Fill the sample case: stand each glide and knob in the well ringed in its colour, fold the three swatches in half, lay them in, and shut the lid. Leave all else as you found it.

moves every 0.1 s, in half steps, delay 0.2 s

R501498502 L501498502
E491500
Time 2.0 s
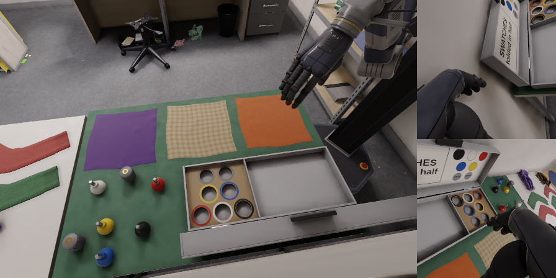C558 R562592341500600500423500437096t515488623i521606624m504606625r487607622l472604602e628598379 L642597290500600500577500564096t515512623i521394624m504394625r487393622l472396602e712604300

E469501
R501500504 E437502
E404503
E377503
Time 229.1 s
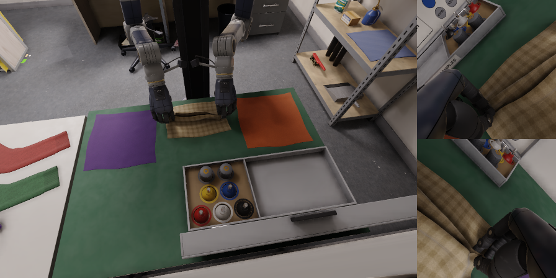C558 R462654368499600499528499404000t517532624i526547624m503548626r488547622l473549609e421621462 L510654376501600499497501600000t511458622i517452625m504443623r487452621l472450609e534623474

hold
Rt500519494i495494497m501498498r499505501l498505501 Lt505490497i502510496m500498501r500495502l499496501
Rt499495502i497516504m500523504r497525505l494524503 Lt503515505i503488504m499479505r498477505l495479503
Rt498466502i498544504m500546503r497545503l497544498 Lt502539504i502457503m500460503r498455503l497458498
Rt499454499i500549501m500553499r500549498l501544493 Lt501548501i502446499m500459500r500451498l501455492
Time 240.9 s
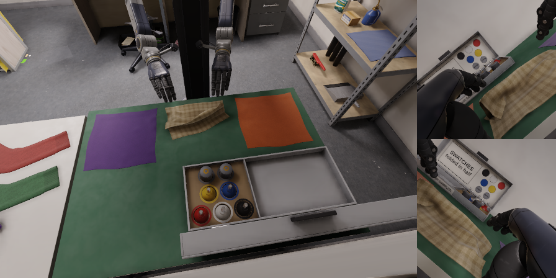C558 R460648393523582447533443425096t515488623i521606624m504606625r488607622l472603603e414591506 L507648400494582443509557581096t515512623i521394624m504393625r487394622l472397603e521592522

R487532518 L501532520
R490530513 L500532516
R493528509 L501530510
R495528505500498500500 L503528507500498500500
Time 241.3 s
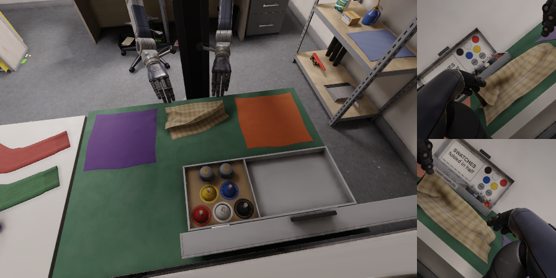C558 R458653397523582448534443425096t515488623i521606624m504606625r488607622l472603603e414590506 L507653405494582443508558581096t515512623i521394624m504393625r487394622l472397603e520590522

R496528501 L504528503
R496526499 L502526500
R499522492 L501522492
R502520484 L502520484
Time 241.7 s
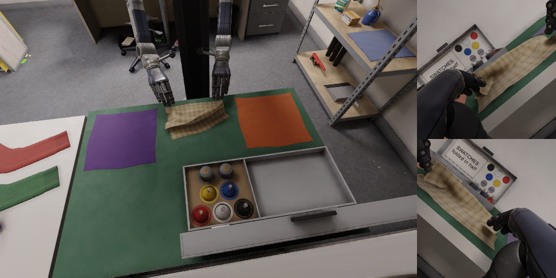C558 R457660399524582448534443426096t515488623i521606624m504606625r488607622l472603603e415592505 L507660406494582443507558581096t515512623i521394624m504393625r487394622l472397603e519592521

R503514480 L503514480
R503506480 L503508480
R505502482 L503504482
R504500486 L502500486
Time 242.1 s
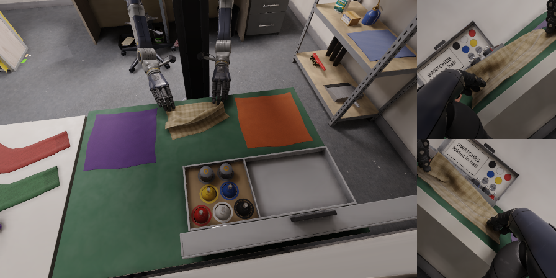C558 R457664395524582448534443426096t515488623i521606624m504606625r488607622l472603603e415597502 L507664403494582443507558581096t515512623i521394624m504393625r487394622l472397603e519596517

hold
hold
R500500500
hold
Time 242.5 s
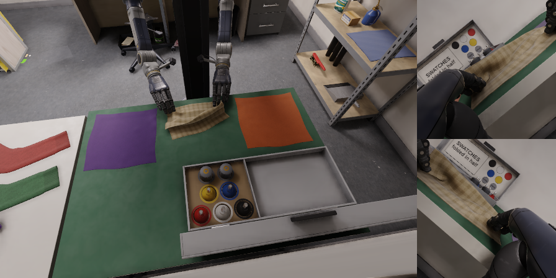C558 R457664393524582448534443426096t515488623i521606624m504606625r488607622l472603603e415598501 L508664401494582443507558581096t515512623i521394624m504393625r487394622l472397603e519598516

hold
R500502500 L502502498
R500504500 L502504498
R500504500 L500506500
R500506500 L500508500
R502506500 L500506500
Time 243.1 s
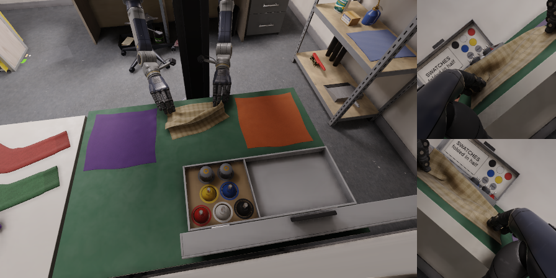C558 R457665393524582448534442426096t515488623i521606624m504607625r488607622l472603603e415598500 L508665401494582443507558581096t515512623i521394624m504393625r487394622l472397603e520598516

R502504500 L500506500
R502504500m500499501 L500508500
R500504500 L502508500m500501500
R500504500 L502508500
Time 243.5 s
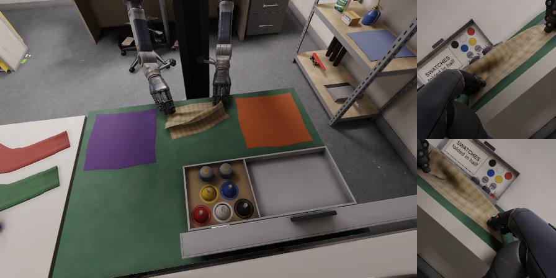C558 R457666393524582447534442426096t515488623i521606624m504608625r487607622l472603603e415599500 L508666401494581442507558581096t515512623i521394624m504392625r487394622l472397603e519599515

Rm500497501r500499500 L500508500m500503501
R502502498 Lm500504501
Rm500496501 Li500502501
Lm500505502
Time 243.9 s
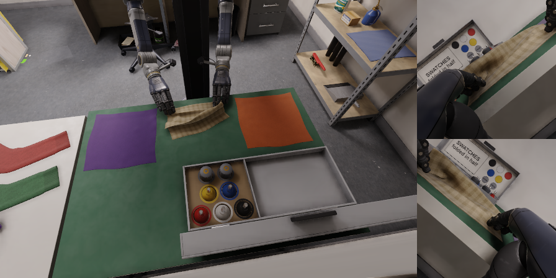C558 R457666393524582447534442426096t515488623i521606624m503608625r487607621l472603603e416599500 L508667401494581441507559581096t515512623i521393624m504391624r487394622l472397603e519599515

Lm500506502
Rm501496500
Li500502501
R502502500 Lm501506502
R499504506m501496501 L501508506m501507502
R499504510 L501508510m501507501
R498504514 L498508516
R497502518 L497508522i500503501m500509501
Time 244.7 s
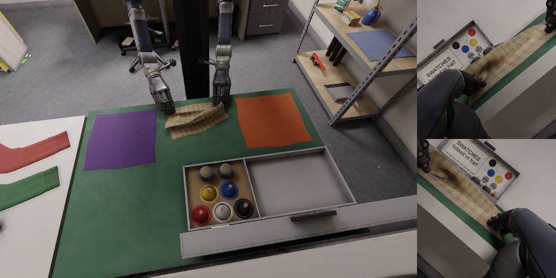C558 R457666393524582447534442426096t515488623i521606624m504607625r487607621l472603603e416599500 L508666401494581441507559580096t515512623i521394624m504391625r487394622l472397603e519599515

R497504520m500495501 L497508522
R497504520i500498501 L497506522m500509501
R497504522m500494501 L497508524i500504501
R497504522 L497508524i500504501m500510501
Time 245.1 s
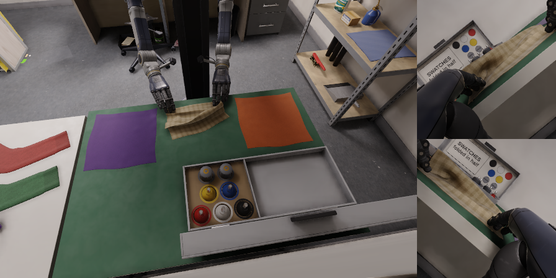C558 R457666397524581447534442426096t515488623i521607624m504608625r487607621l472603603e416596503 L507667404494581441507559580096t515512623i521393624m504391625r487394622l472397603e519596517

R497504520i500497501m501493501 L497508524
R497506520 L497508524i500504502m500511502
R495506521 L497508524
R495506521m500493501 L497508524i500505501
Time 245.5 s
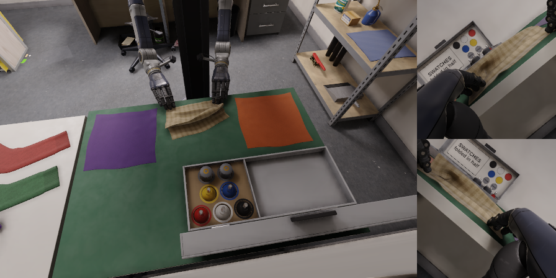C558 R456666401524581447534442426096t515488623i521606624m504608625r487607621l472603603e417594505 L507667408495581441507559580096t515512623i521393624m504392625r487394622l472397603e518594519

R497506522i501498501m500492501 L496508526m501511501
R497506522 L499508524i500505501m501511501
R497506520 L499510522i500506502m501512501
R498506516 L497508520i500508502
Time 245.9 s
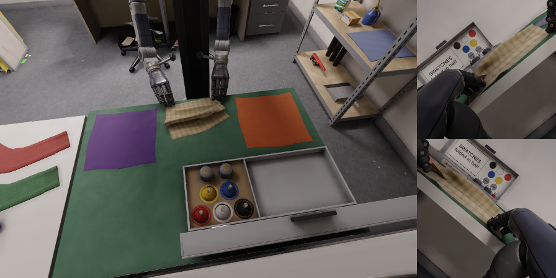C558 R456666404524581447534442426096t515488623i521606624m504607625r487607621l472603603e418592506 L506667411494581441507559580096t515512623i521394624m503392625r487394622l472397603e518592521

R498506514 L498508516i500509503
Rm500492502 L498510512i500510503
L499510510i500512503
R499506506m500491502 Lm501510502
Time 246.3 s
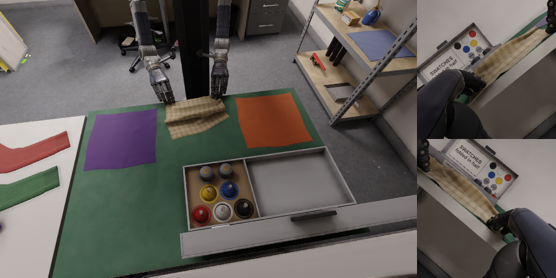C558 R455666407524581447534442426096t515488623i521606624m504607625r487607621l472603603e418590508 L506666414494581441507559580096t515512623i521395624m504394625r487394622l472397603e518590522

L499508508i500513503
L499510508
Ri500497501m501490501
hold
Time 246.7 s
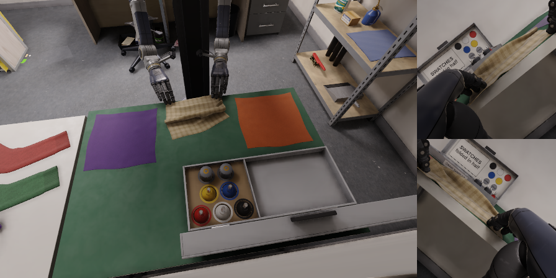C558 R455666407524581447534442426096t515488623i521606624m504608625r487607621l472603603e418590508 L506666414494580441507559580096t515512623i521397625m504395626r487394622l472397603e518590522

Lm500508501
Rm501490501
Ri499497501
Rm501490501 Lm500507501
hold
R497506504 L499510508
R497500504i500498501m501490501 L499502508
R497492504 L499494508
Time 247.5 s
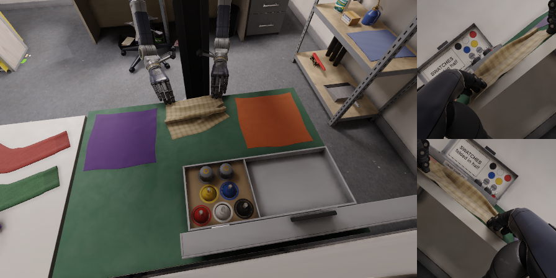C558 R455666407524581447534441426096t515488623i521606624m504607625r487607621l472603603e418590508 L506666414494580441507560580096t515512623i521397625m504395626r487394622l472397603e518590522

R501490496 L500492502i499510502m500505500
R502492486i500501500 L501496496m500501500
R504498472i500503499m500498500 L502500488m500497499
R506500458m500501500 L503502480m500494499
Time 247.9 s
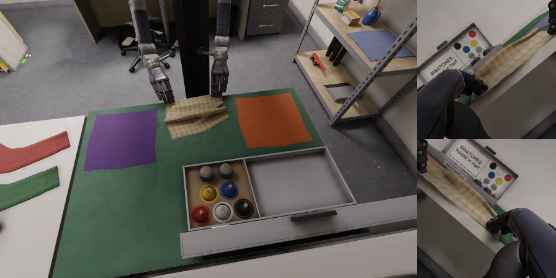C558 R455665407524582448534442426096t515488623i521603625m505599626r487607621l472603603e418589508 L506664415494581442507558581096t515512623i521403626m504401626r487394622l472397603e518589523

R506500460m499504500 L503502482m500494499
R504500474m499505500 L504504486
R502506488m499506499 L503510490i500501500
R501510494m500505499 L503514496i500499500
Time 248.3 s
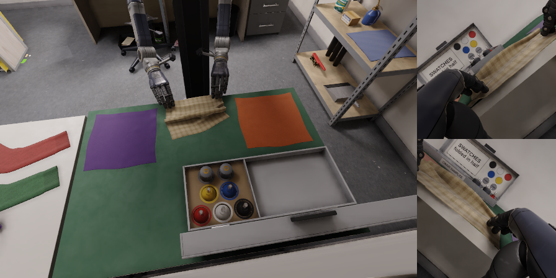C558 R456664399524582448534443426096t515488623i521605624m504601626r487607621l472603603e416594504 L506664412494581442507558581096t515512623i520407627m504394625r487394622l472397603e518590522

R500508498 L502514498
hold
hold
hold
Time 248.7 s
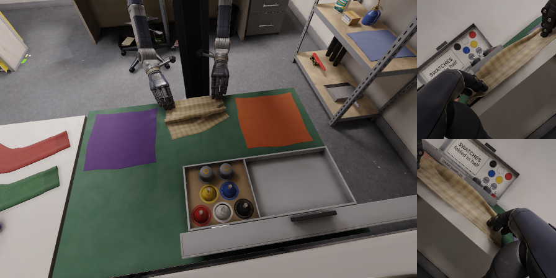C558 R456666399524582448534442426096t515488623i521605624m504606625r487607621l472603603e416595504 L506665412494581441507559580096t515512623i520403626m504394625r487394622l472397603e518591521

hold
R502502498
R503502496
Rm500500501 Li500502500
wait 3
R500502498 Li500503501
R500506498 Li500504501
L503510496
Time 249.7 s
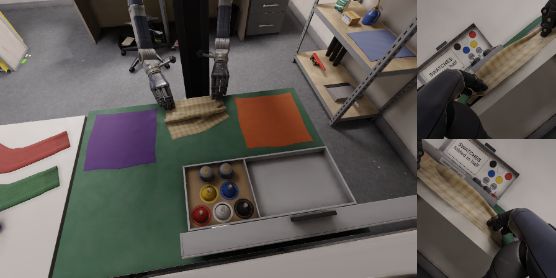C558 R456666399524582447534442426096t515488623i521606624m504607626r487607621l472603603e416595503 L506665412494581441507559580096t515512623i521403626m504394625r487394622l472397603e518591521

R500506498 Li500505501
Rm499498500
R501506496
R501508496 Li500506501
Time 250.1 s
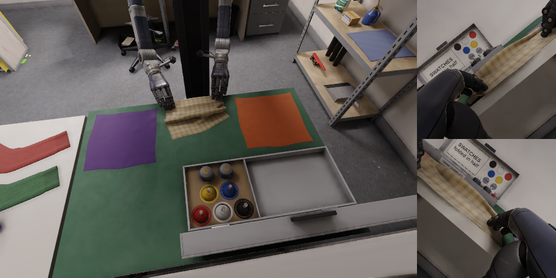C558 R456666399524581447534442426096t515488623i521606624m504608625r487607621l472603603e416595503 L506665412494580441507559580096t515512623i521403626m504394625r487394622l472397603e518591521

Rm500497500
R500508498
R500508502 L500510498
R499508506 L500510500
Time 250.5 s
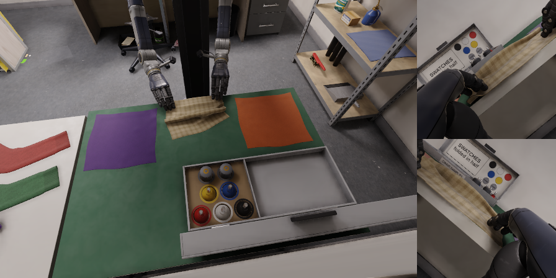C558 R456666399524581447534441427096t515488623i521607624m504608624r487607621l472603603e417596503 L506665411494580441507559580096t515512623i521403626m504394625r487394622l472397603e519592521

R499508510i501498501m500495501 L499510504
R498508514i501497501m500494502 L499510506
R498508516i501496502 L499510508
R497510518i500495502m500493502 L499508508i500507502
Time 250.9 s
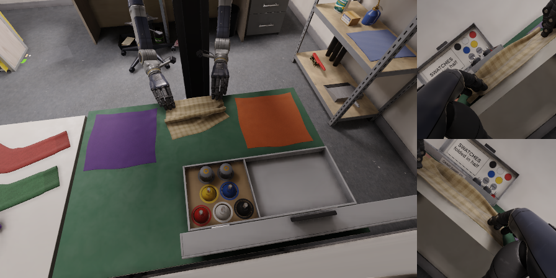C558 R456667400524581447534442426096t515488623i521608623m504609624r487607621l472603603e417595504 L506665412494581441507559580096t515512623i521402626m504394625r487394622l472397603e518591521

R497510520m500492502 L499508510
R497510520i500495502m500491502 L499508510
R497510520504498501500i500494502m500490502 L499508510
R497510520m501489502 L499508510
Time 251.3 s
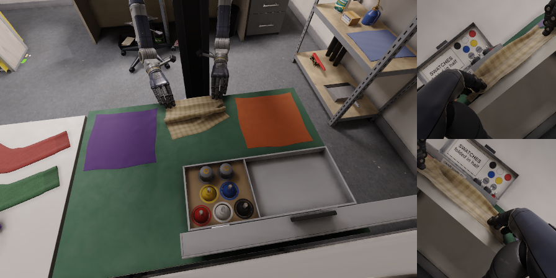C558 R456667403524581446534441427096t515488623i521608623m503610625r487607621l472603603e418593506 L506666413494581442507559581096t515512623i520398625m504394625r487394622l472397603e518590522

R497510522m501488502 L498508512
R497510522i500493502 L498508512
R497510520m501487501 L498508512
R498510516m502486501 L499510510i501512502
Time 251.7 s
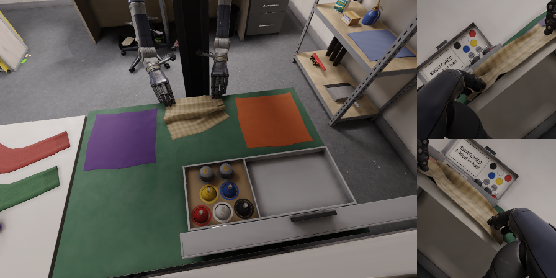C558 R456667405525581447534441427096t515488623i521608623m503610625r487607621l472603603e417592506 L506666414494581441507559581096t515512623i520397625m504394625r487394622l472397603e518590522

R498510514 L499510510
R498512514i500493503m502486502 Li501512503
hold
R499510510
